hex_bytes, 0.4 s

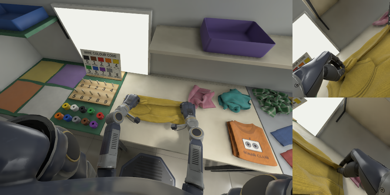R 236 622 366, 2 77 64, 2 -64 77, 0, tips 15 40 125, 17 53 126, 6 45 63, -10 43 56, -22 42 50. L -62 614 389, 19 88 43, -35 47 -81, 0, tips 17 -46 121, 21 -59 126, 4 -52 123, -13 -50 122, -28 -52 109. Base. Head 11 55. Camera 1411, 0 82 57, 100 0 0

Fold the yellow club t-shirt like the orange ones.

80C7EC7FB87F7F97FFFF480080080080080080080080080080080080080080080082F8757E675C7FF801FFF800800800800800800800800800800800800800800800800800800800800
